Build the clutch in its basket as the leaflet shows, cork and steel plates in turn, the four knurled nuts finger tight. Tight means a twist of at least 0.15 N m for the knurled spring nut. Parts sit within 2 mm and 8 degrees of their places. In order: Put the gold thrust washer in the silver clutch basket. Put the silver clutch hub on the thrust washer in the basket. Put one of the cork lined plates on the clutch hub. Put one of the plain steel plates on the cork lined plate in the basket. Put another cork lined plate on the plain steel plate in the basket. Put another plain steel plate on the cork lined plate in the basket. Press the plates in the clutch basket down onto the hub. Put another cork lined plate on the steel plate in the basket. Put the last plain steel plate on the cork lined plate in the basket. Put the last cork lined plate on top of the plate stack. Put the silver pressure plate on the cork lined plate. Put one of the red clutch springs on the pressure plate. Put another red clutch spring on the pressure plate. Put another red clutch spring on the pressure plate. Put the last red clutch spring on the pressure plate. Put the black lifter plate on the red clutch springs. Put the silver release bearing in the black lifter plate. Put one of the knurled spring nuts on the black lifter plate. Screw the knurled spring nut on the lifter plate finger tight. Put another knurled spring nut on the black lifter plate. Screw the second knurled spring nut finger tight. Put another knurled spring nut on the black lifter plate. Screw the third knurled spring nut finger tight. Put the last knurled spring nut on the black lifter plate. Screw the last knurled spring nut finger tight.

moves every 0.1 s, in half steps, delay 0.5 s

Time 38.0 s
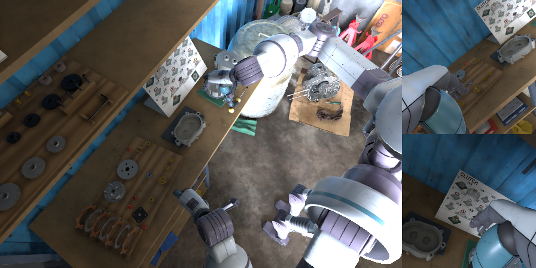C564 R509716399500600500425500566119t521486652i530630654m506630655e618692450 L483735285500600501574500433119t521513652i530370654m506370654e537741176

hold
Lm500501500
Li497500500m500518500
Li494500500m500550485
Li493500499m502567457
Li494500499m503554442
Lm503526455
Li499500500
Lm500501494
Lm500500498
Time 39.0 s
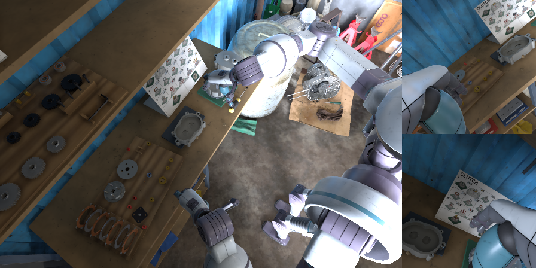C564 R509716399500600500425500566119t521486652i530630654m506630655e618692450 L483735285500600501574500433112t521514652i527371654m506392653e537741176

R505502503 Lt500498501i500509502
R519506517500502500500 L496504503500502500500t500494501i500513502
R539510534 L493508505t500491501i500514501
R560516552500504500500 L490510510500504500500t500489501i500512500
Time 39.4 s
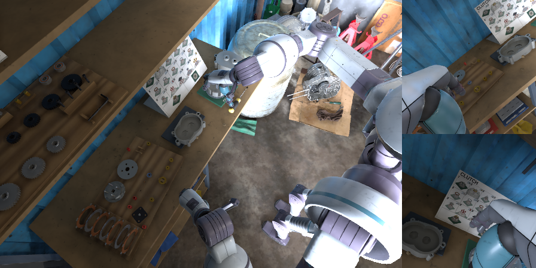C564 R509716399500600500425500566119t521486652i530630654m506630655e618692450 L483735285500600501574500433085t521514652i521371653m509446594e537741176

R575522564500506500500e596508527 L488512512500506500500t500489501i500510500
R582524568500506500500e610506525 L484514515500508500500i500510498
R586524570500506500500e617504519 L481518516500508500500t499496498i500511492
R586522568500506500500e621502515 L477520516500508500500t500494499i502511486
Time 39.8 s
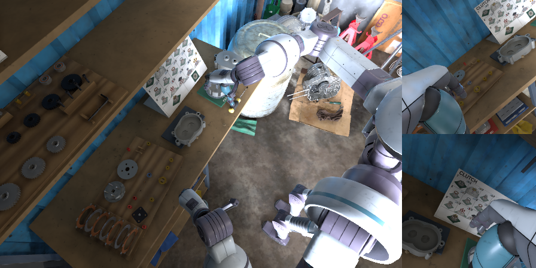C564 R510717400500600500425500567119t521486652i530630654m506630655e620693450 L483735285500600501574500433080t522512652i522379654m509445593e537741176

R589528565500506498500e622502510 L475524519500508500500t500491499i503509483
R589526565500506498500e623498504 L473522521500510502500t500491499i501503492
R593524562498506498500e624494498 L472522523500512502500t501490493i501503495
R594524560498506500500e624490490 L472522523500512500500t502489485i500502498
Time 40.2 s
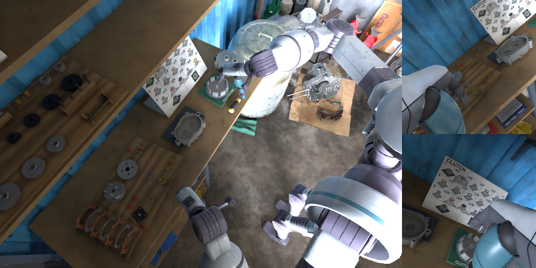C564 R527721414499600500428499569119t521486652i530630654m506630655e639695455 L480738288501600501571500429057t522498654i522396653m509445593e535740177

R596526556500506500500e625488483 L470522524500510500500t502489482
R595522554500506500500e624480477 L468518524500510502500t500493492
R597526551500506498500e623476471 L468520524500512502500t499499502i500503499m500500498
R600526549500506498500e619472464 L470520524500512500500t500501499i500501500m500501500
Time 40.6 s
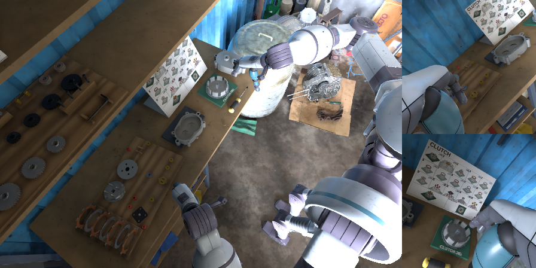C564 R545727428500600500431500573119t521486652i530630654m506630655e664695457 L475743292500600500566500425042t521489652i524406637m509445593e532739178

R600524547500506500500e622464457 L468516526502510500500t501500497m500500501
R601524542500506500500 L468516526502510500500t501498497i500501500m500500499
R603524540500506500500 L468514526500512500500t501499496i500499500m500499500
R604522538500508500500 L468512524500512502500t500500498
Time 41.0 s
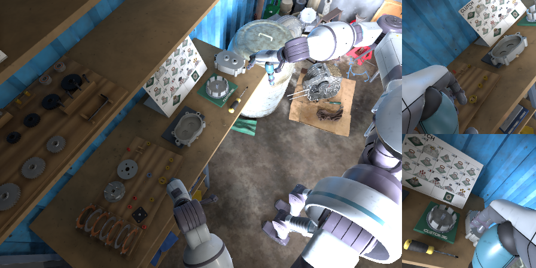C564 R565732439500600500434500575119t521486652i530630654m506630655e690692454 L468747297500600500559500420029t523476637i525409635m509445593e527736180

R606524536 L466514527500510502500t500499498m500500501
R607524531500506500500 L466512527500510500500
R607522529500506500500 L466508527500512500500
R606522525498508500500 L466508527502512500500
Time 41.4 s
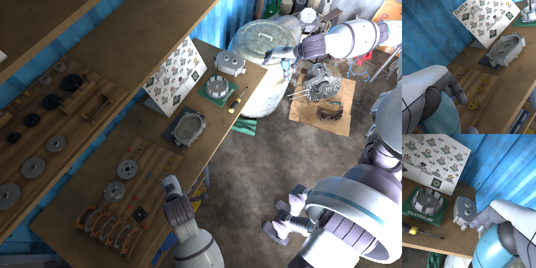C564 R586737449500600500437500578119t521486652i530630654m506630655e715685446 L462751302501600500553500415028t524476636i525410635m509446592e521734183

R608524523498506500500e575440419 L466510527502510502500
R609524521500506500500e566444419 L466508527500510500500
R611522518500506500500e558444418 L466506527500510500500
R610520514500506500500e552442417 L465502529500510502500
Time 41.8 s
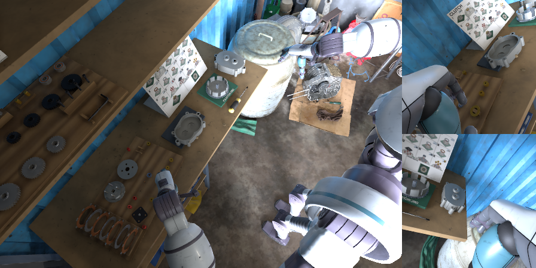C564 R608742456500600501441499581119t521486652i530630654m506630655e737674432 L455753308501600500546500411027t524475634i525409635m509445593e515732187

R612524512500506500500e544446419 L467508528500510500500
R612520510500506500500e538448420 L468504526500510500500
R611520508500506500500 L470504524500510502500
R611522506500506500500 L473506521500510502500
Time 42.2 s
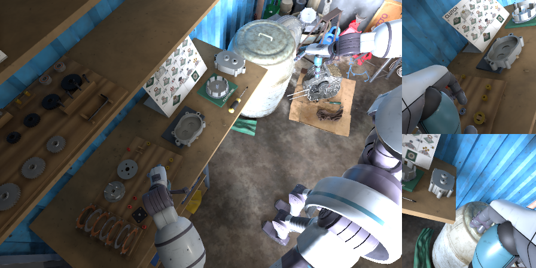C564 R627747460500600500444500583119t521486652i530630654m506630655e752661416 L449755313501600500539500408027t524475634i525409635m509445593e510732193

R611522506500506500500 L475504519500508500500
R609520507498506500500 L479502516500506500500
R598518504498506500500 L482502513500504500500
R578514506500506498500e507478462 L486502513500504502500
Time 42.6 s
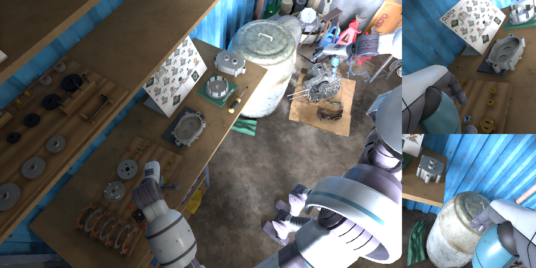C564 R653751463500600500448500585119t521486652i530630654m506630655e762650399 L441756319501600500531500405027t524475634i525409635m509445593e504734201

R556512504e506490477 L489502508
R527506501 L495502505500502500500
hold
hold
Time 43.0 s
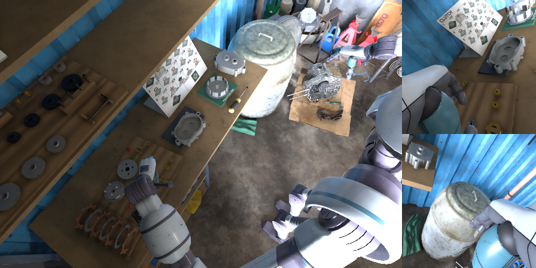C564 R673755464499600500451500587119t521486652i530630654m506630655e766640385 L436757323501600500526500403027t524475634i525409635m509445593e501735208

hold
R500500500
hold
hold
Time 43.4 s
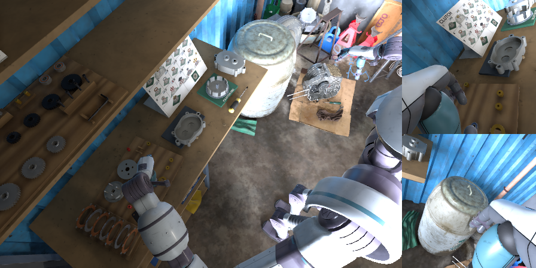C564 R686758465500600500453500588119t521486652i530630654m506630655e767636379 L434757325500600501524500403027t524475634i525409635m509445593e500735211

B501499501
B501497503
L500500502500502500500 B502496504
L501500506 B503495505
L501498506500502500500 B504494506
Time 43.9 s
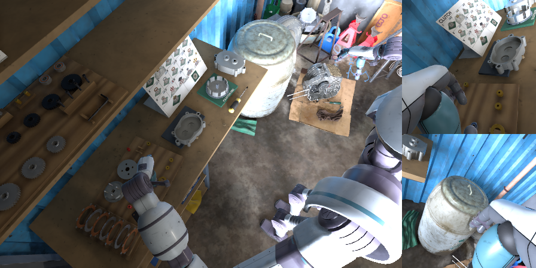C564 R686758465500600500453500588119t521486652i530630654m506630655e767636379 L434757325500600500524500403027t524475634i525409635m509445593e500735211

L499500504500504500500 B504492508
L499500504500504500500 B505491509
L499500506500504500500 B506490510
L499498508500504500500 B506489511
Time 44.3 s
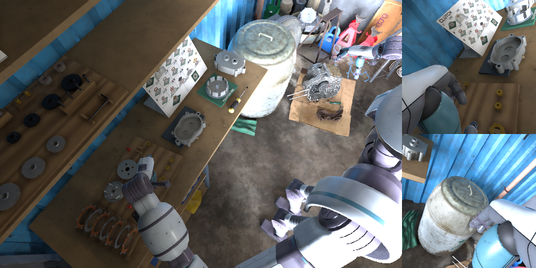C564 R685758466500600500453500588119t521486652i530630654m506630655e767636381 L434758324500600500524500403027t524475634i525409635m509445593e501735211

L499500508500504500500 B506488512
L499500508500506500500 B507488513
L499500506500506500500 B508487513
L497500507500506500500 B508487514
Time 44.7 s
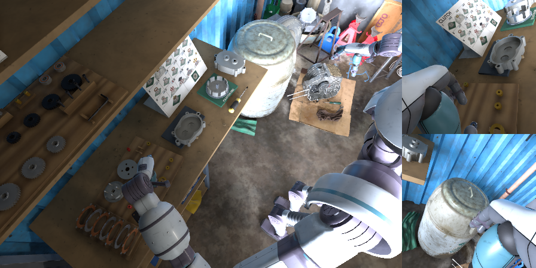C564 R682758471500600500451500587119t521486652i530630654m506630655e766636387 L434758324500600500524500403027t524475634i525409635m509445593e503735213

L499502508500506500500 B508486515
L500500510500506500500 B508485515
L499500508500506500500 B509485515
L499500508500506500500 B509485515
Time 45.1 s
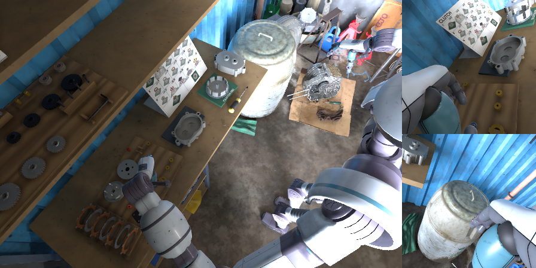C564 R677758478500600500448500585119t521486652i530630654m506630655e764636397 L434757324500600500524500403027t524475634i525409635m509445593e506736215

L499500508500506500500 B509485516
L498502509500506500500 B509484516
L498500509500504500500 B509485516
L499500508500506500500 B508485515
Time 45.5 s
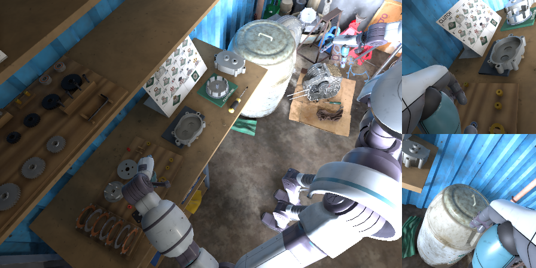C564 R670758486500600500444500583119t521486652i530630654m506630655e761636409 L434757324500600501524501403027t524475634i525409635m509445593e509736218

L501500508500506500500 B508486515
L501500506500506500500 B508486514
L499500506500506500500 B508487514
L497500507 B507487513
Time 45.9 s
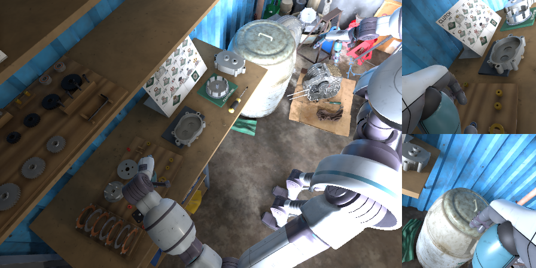C564 R663758495500600500441500580119t521486652i530630654m506630655e757636422 L434757324500600501524501403027t524475634i525409635m509445593e513736222

L497500507500504500500 B507488512
L499500506500504500500 B506489511
L501500506500504500500 B506490510
L501500504500504500500 B505491510
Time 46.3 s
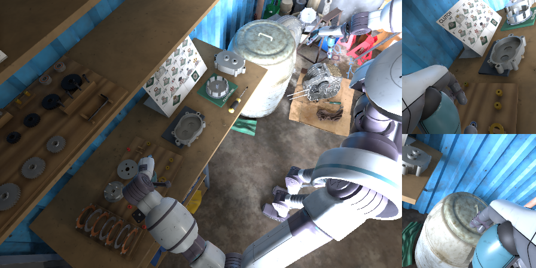C564 R656758503500600500437500578119t521486652i530630654m506630655e752636434 L434757324500600501524501403027t524475634i525409635m509445593e517736226

L498500502 B505492508
L498500502500502500500 B504493507
L500500502500502500500 B503494506
L500500502 B502495505
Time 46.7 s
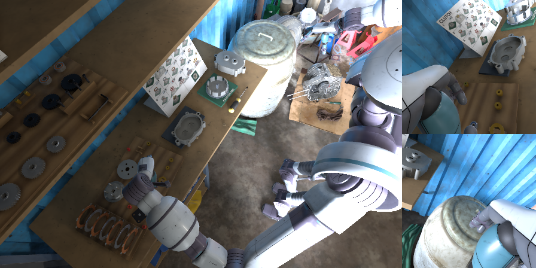C564 R650758509500600500434500576119t521486652i530630654m506630655e749636444 L434757324500600501524501403027t524475634i525409635m509445593e519736229

L500500502500502500500 B502497503
hold
hold
hold
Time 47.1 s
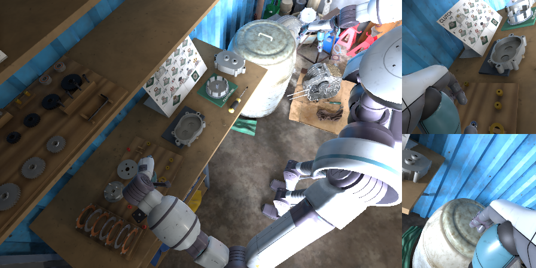C564 R645758513500600500433500574119t521486652i530630654m506630655e746636451 L434757324500600501525501403027t524475634i525409635m509445593e521736231

hold
hold
hold
L500500500
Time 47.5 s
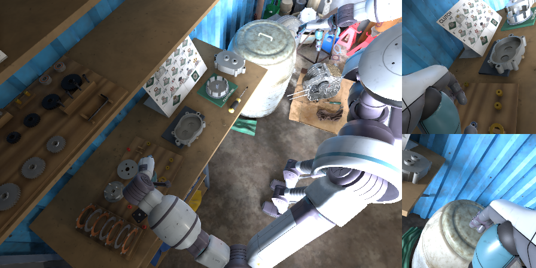C564 R643758515500600500432500573119t521486652i530630654m506630655e744636453 L434757324500600501525501403027t524475634i525409635m509445593e521736232

hold
hold
R500498500 L500498500
Re497496494 L500496500e496504499
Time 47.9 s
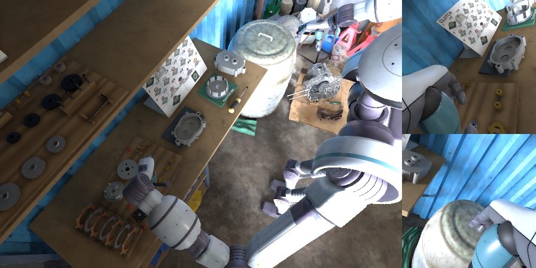C564 R643758515500600500432500573119t521486652i530630654m506630655e744636453 L434757324500600501525501403027t524475634i525409635m509445593e521736232

R500498500e492492491 L500494500e493510497
Re485490486 Le489520498
R498496500e481484483 L498494500e485522497
Re472482481 Le483528497
R498496500e467478477 L498496500e481530497
